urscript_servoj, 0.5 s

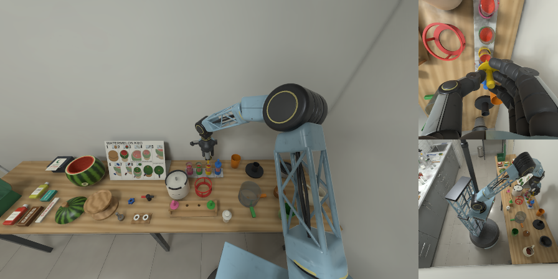R joints -21 44 32 94 -38 49 47, 621 485 212, 13 -1 -99, 91 39 11, 10, tips 0 -15 175, 30 9 176, 0 18 179, -30 10 176. Torso joints 573. Base. Head 22 41. Camera 18 235 932, 70 28 -66, 37 -93 0
servoj([-0.3590, 0.7668, 0.5665, 1.6322, -0.6549, 0.8492, 0.8168])
rq_move(238)
set_thumb([0.000, -0.015, 0.175])
set_index([0.030, 0.009, 0.176])
set_middle([0.000, 0.018, 0.179])
set_ring([-0.030, 0.010, 0.176])
set_torso([0.573])
set_base([0.000, 0.000, 0.0000])
set_head([0.3816, 0.7208])

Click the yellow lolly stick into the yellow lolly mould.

servoj([-0.4130, 0.8150, 0.5069, 1.6316, -0.7022, 0.8188, 0.8643])
rq_move(255)
set_thumb([0.000, -0.014, 0.175])
set_index([0.030, 0.011, 0.177])
set_middle([0.000, 0.010, 0.176])
set_ring([-0.030, 0.012, 0.177])
set_base([0.000, 0.000, -0.0002])
